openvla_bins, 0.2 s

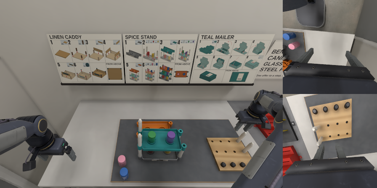R 547 191 720, 0 76 65, -100 -5 6, 37. L -347 271 557, 0 75 66, -100 0 0, 110. Base. Head 0 41. Camera 788, 0 -75 -66

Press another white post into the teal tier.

155 133 137 128 121 122 86 128 128 128 128 128 128 255 128 128 128 128 128
